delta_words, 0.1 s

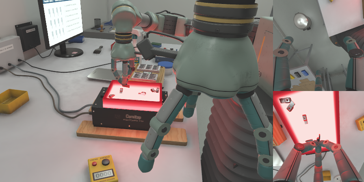R -42 329 745, 0 100 0, -75 0 -66, 0, tips 0 -8 146, 7 5 147, -6 3 146. L 90 191 231, 0 100 0, 5 0 100, 142, tips 0 82 147, 71 -41 147, -71 -41 147. Base. Camera 517, 1 45 89, 100 -2 0

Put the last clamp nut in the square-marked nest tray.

R right 10 up 16 away 60 ccw 2t500507496i489493493m510495494 L away 1 tipaway 0 B500500500
